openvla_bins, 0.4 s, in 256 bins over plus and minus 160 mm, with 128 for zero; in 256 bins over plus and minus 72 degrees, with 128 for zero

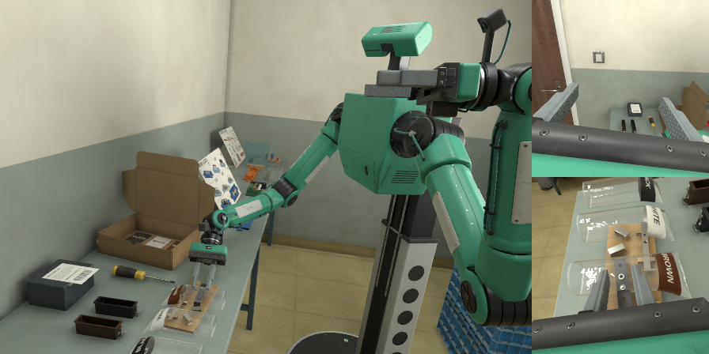R -188 316 939, -11 79 -60, -99 -12 2, 30. L 173 -142 496, -99 -6 15, 16 -13 98, 110. Base. Camera 623, 9 -96 -27

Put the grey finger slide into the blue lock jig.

127 139 131 128 128 128 70 128 128 128 128 128 128 255 128 128 128
